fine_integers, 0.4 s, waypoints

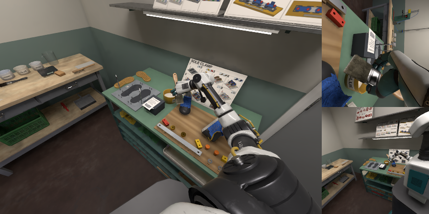R 561 -471 155, 60 -21 -77, 34 94 1, 45, tips 15 16 125, 24 75 125, 6 76 125, -10 43 56, -22 42 51. Base. Head -30 45. Camera 65 -47 670, 61 -35 -71, -50 -87 0
56113,-47139,15523,4322,24243,-1466,4494,1540,1554,12452,2417,7521,12499,645,7574,12499,-1010,4323,5578,-2184,4153,5061,0,0,0,-5242,7845

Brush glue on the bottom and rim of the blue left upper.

56437,-47026,15432,4317,24253,-1479,3006,1803,4657,11650,2185,5921,12210,590,6193,12094,-1023,4349,5559,-2143,4154,5060,-1679,-593,-105,-5223,7844
